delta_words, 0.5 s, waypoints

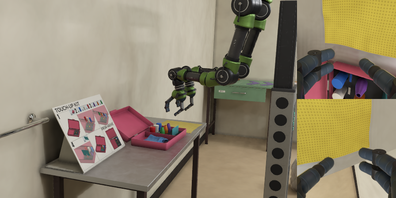R 234 452 2339, -33 93 16, -84 -37 39, 37, tips 0 -28 146, 12 26 146, -12 26 146. L 154 451 2166, -34 93 16, 84 38 -39, 36, tips 0 27 145, 12 -26 147, -12 -26 146. Base. Camera 1418, 0 17 99, 100 -2 0

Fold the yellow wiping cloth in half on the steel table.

R right 6 down 95 away 14 tipnear 9 tipright 20 open 1i500501500m500500500 L right 6 down 95 away 15 tipnear 9 tipright 20 close 1t500500500i500500500m500500501 B500500500
